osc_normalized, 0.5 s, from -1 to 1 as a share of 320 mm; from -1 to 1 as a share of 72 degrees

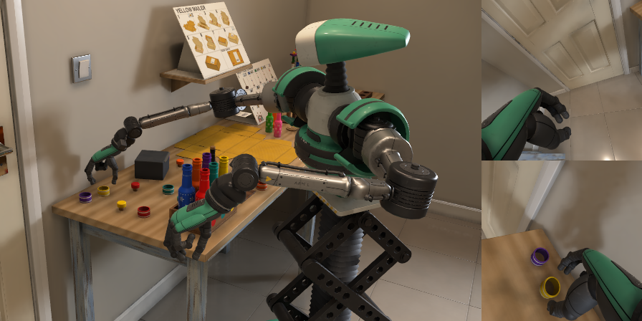R 661 -461 53, 0 0 -100, 96 -29 0, 57, tips 15 11 124, 24 82 125, 6 83 125, -10 40 66, -22 39 59. L 553 379 242, 1 0 -100, -93 36 -1, 13, tips 15 -33 124, 24 -61 125, 6 -61 125, -10 -40 66, -21 -40 59. Base. Camera 777 1304 822, -31 -88 -36, -95 31 5

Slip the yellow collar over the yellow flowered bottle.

[-0.001, -0.001, -0.060, 0.000, 0.000, 0.000, 0.04, 0.000, 0.015, 0.000, 0.000, -0.016, 0.000, 0.003, -0.016, 0.000, 0.000, 0.000, 0.000, 0.000, 0.000, 0.000, 0.000, 0.000, 0.000, 0.000, 0.000, 0.000, 0.74, 0.000, 0.000, 0.000, 0.000, 0.000, 0.000, 0.000, 0.000, 0.000, 0.000, 0.000, 0.000, 0.000, 0.000, 0.000, 0.000, 0.000, 0.000]
